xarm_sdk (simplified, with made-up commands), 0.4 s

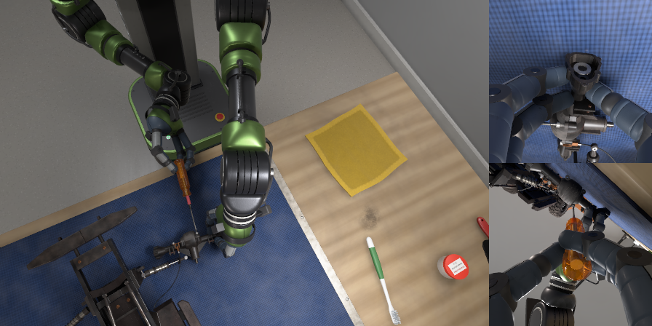R 577 -159 56, 99 -13 -11, 2 72 -69, 2, tips 0 -11 144, 12 -1 144, -12 17 145. L 745 -137 28, -15 -28 -95, 98 -14 -12, 9, tips 0 20 144, 12 -8 144, -12 -3 145. Camera 847 -165 722, -30 21 -93, 44 90 6
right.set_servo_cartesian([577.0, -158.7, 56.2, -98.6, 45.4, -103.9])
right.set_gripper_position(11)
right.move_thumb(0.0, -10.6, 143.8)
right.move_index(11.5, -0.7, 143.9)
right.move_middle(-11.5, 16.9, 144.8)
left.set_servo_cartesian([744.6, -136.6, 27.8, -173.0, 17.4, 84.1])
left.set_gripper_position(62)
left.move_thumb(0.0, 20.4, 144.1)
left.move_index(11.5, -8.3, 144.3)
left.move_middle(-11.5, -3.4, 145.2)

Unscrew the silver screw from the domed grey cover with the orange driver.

right.set_servo_cartesian([576.7, -156.5, 48.9, -253.2, 68.9, -262.8])
right.set_gripper_position(0)
right.move_thumb(0.0, 17.4, 125.8)
right.move_index(11.5, -4.2, 141.6)
right.move_middle(-11.5, -24.0, 117.8)
left.set_servo_cartesian([744.4, -136.6, 26.7, -172.9, 17.3, 84.0])
left.set_gripper_position(0)
left.move_thumb(0.0, -12.8, 127.8)
left.move_index(11.5, 26.3, 118.6)
left.move_middle(-11.5, 16.9, 133.6)
